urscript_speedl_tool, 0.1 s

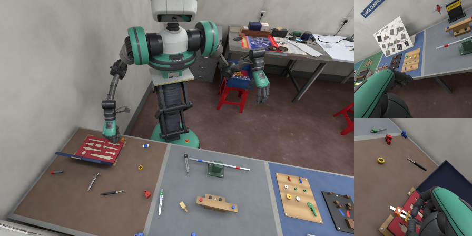R -347 812 542, 3 100 -1, 0 -1 -100, 0, tips 18 35 106, 20 56 108, 6 44 63, -10 42 56, -22 42 51. L 442 573 693, 0 100 -1, -31 1 95, 96, tips 15 12 123, 21 -106 124, 4 -106 125, -13 -107 122, -28 -104 102. Base. Camera 1659, 2 74 67, 100 -2 0

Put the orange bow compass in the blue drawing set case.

speedl(in_tool([-0.140, -0.025, 0.027, -0.09, 0.05, 1.03]), a=5) # right
rq_move(255) # right
set_thumb([0.000, 0.000, 0.000]) # right
set_index([0.000, 0.000, 0.000]) # right
set_middle([0.000, 0.000, 0.000]) # right
set_ring([0.000, 0.000, 0.000]) # right
set_little([0.000, 0.000, 0.000]) # right
speedl(in_tool([0.000, 0.000, 0.000, 0.00, 0.00, 0.00]), a=5) # left
rq_move(0) # left
set_thumb([0.000, 0.000, 0.000]) # left
set_index([0.000, 0.000, 0.000]) # left
set_middle([0.000, 0.000, 0.000]) # left
set_ring([0.000, 0.000, 0.000]) # left
set_little([0.000, 0.000, 0.000]) # left
set_base([0.000, 0.000, 0.00])
